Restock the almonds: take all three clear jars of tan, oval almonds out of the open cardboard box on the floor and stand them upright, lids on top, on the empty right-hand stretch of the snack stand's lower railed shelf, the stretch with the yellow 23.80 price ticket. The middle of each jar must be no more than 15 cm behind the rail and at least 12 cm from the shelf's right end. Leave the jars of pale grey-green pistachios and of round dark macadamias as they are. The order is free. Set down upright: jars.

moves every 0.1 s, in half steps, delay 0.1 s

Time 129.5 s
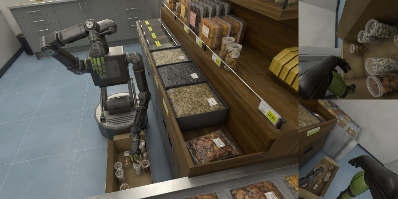C541 R426623469500600500518500402096t515488623i521606624m504606625r487607622l472604602e347595491 L457797419546576454565507576041t515481624i523425625m506425625r490460566l478461560e477731524

L503498499e532484481
Le531482478
L501498498e529480477
L501496498e525478476
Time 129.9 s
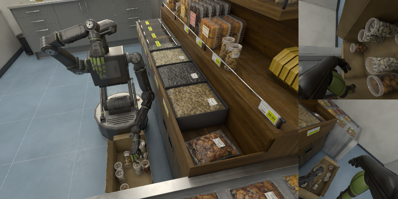C541 R426623469500600500518500402096t515488623i521606624m504606625r487607622l472604602e347595491 L457797419546576454564507576041t515481624i523425625m506425625r490460566l478461560e482728521

Le523476475
Le522474472
L502498501500498500500t500506500i500494500m500494500e519476475
L504498506500492500500t500518500i500482500m500482500e509490489
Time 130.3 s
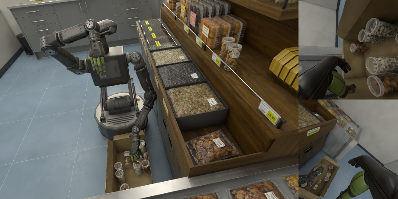C541 R426623469500600500518500402096t515488623i521606624m504606625r487607622l472604602e347595491 L457797420546576455565507576041t515481624i523425625m506425625r490460566l478461560e487723515

L503502514500486500500t500528499i500472500m500471500e497504503
L505504519501478498500t500524499i500476499m500476500e488510508
L505504519501472498500
L502504520503468499500i500497499
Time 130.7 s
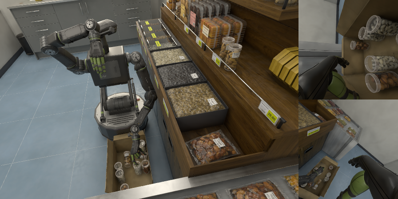C541 R426623469500600500518500402096t515488623i521606624m504606625r487607622l472604602e347595491 L459798423552576462554506584096t515510624i524395625m507396626r490460566l478461560e486724515

L506504517503466499500e471508497
L504504517503468497500e471504492
L507504516503468497500
L504504517503466499500
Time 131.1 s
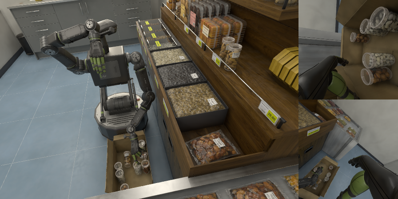C541 R426623469500600500518500402096t515488623i521606624m504606625r487607622l472604602e347595491 L460799427560577477531504595096t515512623i524394624m507394626r490460566l478461560e479725515

L506504517503466499500
L506504517503468499500
L507504516501466498500
L506508517501468498500
